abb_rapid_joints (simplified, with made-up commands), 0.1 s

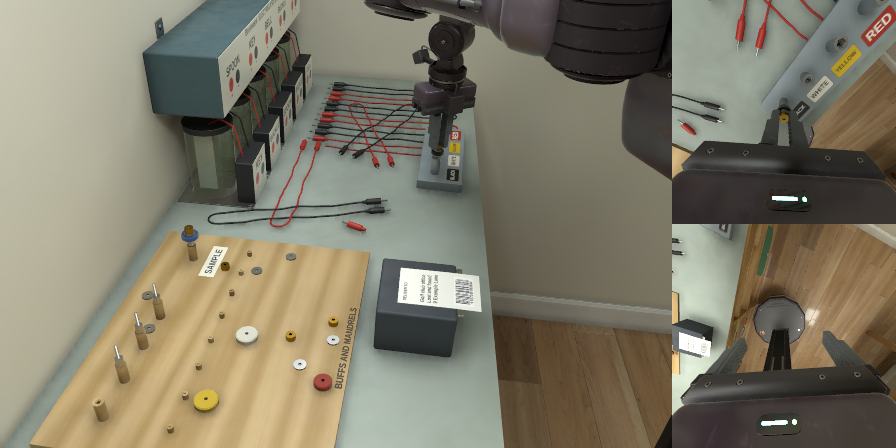R joints 157 23 -123 137 -43 40 -156, 300 -68 323, 0 0 -100, 0 -100 0, 110. L joints 86 19 -104 67 -74 2 144, 564 113 94, 0 0 -100, 8 -100 0, 12. Torso joints 830. Base. Camera -377 631 635, 78 -25 -58, -30 -95 1
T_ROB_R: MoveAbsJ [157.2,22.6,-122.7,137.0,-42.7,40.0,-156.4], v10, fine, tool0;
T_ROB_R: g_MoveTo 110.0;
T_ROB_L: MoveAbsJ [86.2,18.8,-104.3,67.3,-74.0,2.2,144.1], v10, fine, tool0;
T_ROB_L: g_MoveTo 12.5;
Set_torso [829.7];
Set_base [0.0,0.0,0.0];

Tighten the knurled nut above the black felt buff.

T_ROB_L: MoveAbsJ [86.2,18.8,-104.3,67.3,-74.0,2.3,143.9], v10, fine, tool0;
T_ROB_L: g_MoveTo 0.0;
Set_base [0.1,0.0,0.0];
